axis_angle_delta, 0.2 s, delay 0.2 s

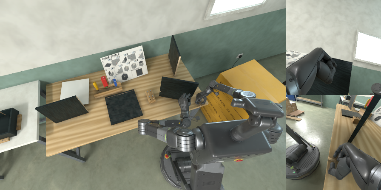R 434 -129 758, -42 0 -91, 0 100 0, 9, tips 17 30 107, 18 64 108, 6 43 74, -10 40 66, -22 39 60. L 397 53 1028, 80 -57 -18, -51 -49 -71, 0, tips 21 -44 80, 18 -48 124, 6 -44 74, -10 -40 67, -22 -39 59. Base. Camera -165 449 2033, 51 -3 -86, -9 -100 -2

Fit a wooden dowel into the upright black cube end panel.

right position: -0.1 0.0 -0.3; gripper: 0.9; thumb: 0.0 0.0 0.0; index: 0.0 0.0 0.0; middle: 0.0 0.0 0.0; ring: 0.0 0.0 0.0; little: 0.1 0.1 0.0
left position: 0.0 0.0 0.0; rotation: 0.25 -0.97 0.00 0.1; thumb: 0.0 0.0 0.0; index: -0.1 0.0 0.0; middle: 0.0 0.0 0.0; ring: 0.0 0.0 0.0; little: 0.0 0.0 0.0
base: 0.0 0.0 0.0
